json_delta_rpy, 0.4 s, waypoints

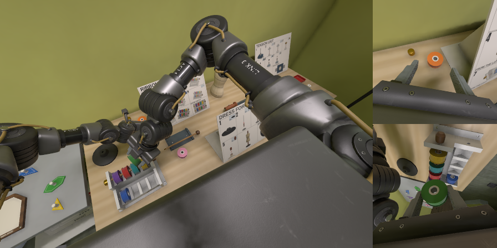R 365 70 230, 12 54 -83, -87 -35 -35, 57. L 654 33 93, 71 -26 -65, -42 -90 -10, 77. Base. Camera 114 -31 738, 51 -25 -83, -44 -90 0

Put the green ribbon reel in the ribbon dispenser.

{"right": {"position": {"x": -39.7, "y": 27.9, "z": -52.0}, "rotation": {"roll": -0.3, "pitch": 16.1, "yaw": -15.8}, "grip": 0.42}, "left": {"position": {"x": 45.0, "y": -19.2, "z": -41.4}, "rotation": {"roll": -7.9, "pitch": -4.6, "yaw": 3.3}}}
